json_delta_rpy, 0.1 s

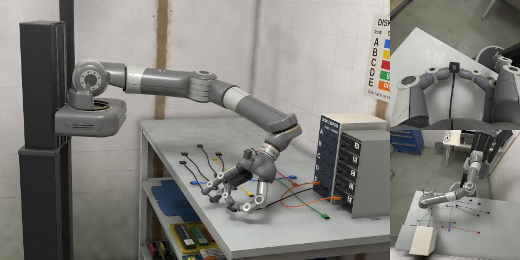R 552 -355 42, -51 -37 -77, -68 72 11, 16, tips 0 -22 158, 30 95 177, 0 17 161, -30 94 176. Base. Camera 432 -1663 613, 0 97 -26, 100 2 5

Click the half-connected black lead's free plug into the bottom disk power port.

{"arm": {"position": {"x": -4.3, "y": 2.3, "z": -8.2}, "rotation": {"roll": -0.4, "pitch": 0.8, "yaw": -1.8}, "grip": 0.01}}
